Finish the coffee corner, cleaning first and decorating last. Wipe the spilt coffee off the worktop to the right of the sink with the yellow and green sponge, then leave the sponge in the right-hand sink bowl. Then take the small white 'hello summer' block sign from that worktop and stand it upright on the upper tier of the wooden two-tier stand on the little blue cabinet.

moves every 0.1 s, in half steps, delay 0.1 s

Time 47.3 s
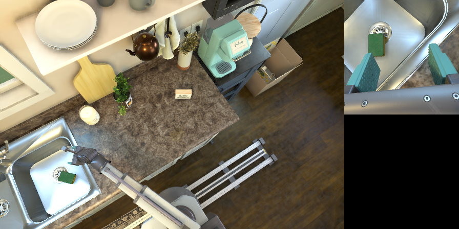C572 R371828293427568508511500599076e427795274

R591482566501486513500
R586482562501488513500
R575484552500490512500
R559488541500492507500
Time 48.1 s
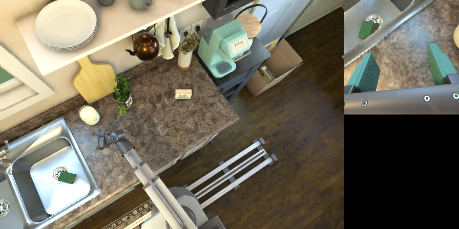C572 R398823311418558498497500600076e453795293

hold
B500499500
R500500500 B500494500
B499487500
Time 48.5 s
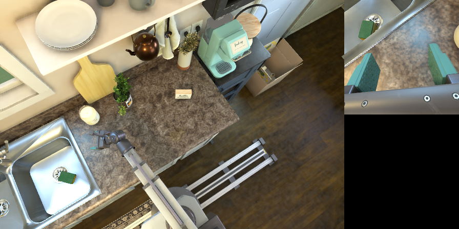C572 R398823311419558498497500600076e453795293

B499478500
B500471500
B499465499
B499459499
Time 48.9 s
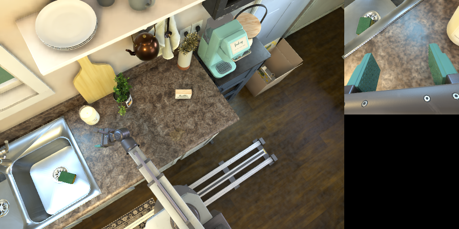C572 R405823316419558498497500600076e460795297

B499453500
B499448500
B499443499
B499439499
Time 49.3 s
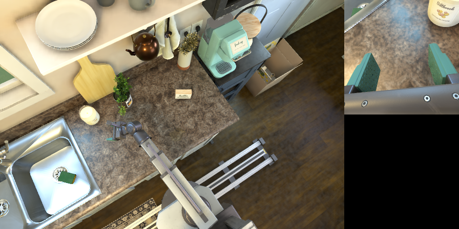C572 R422823326419558498497500600076e477795308

B499434499
B498432499
B498429499
B499428500
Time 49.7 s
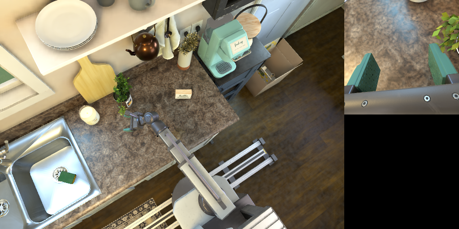C572 R446823341419558498497500600076e501795322

B499428500
B499427499
B499427499
B499429499
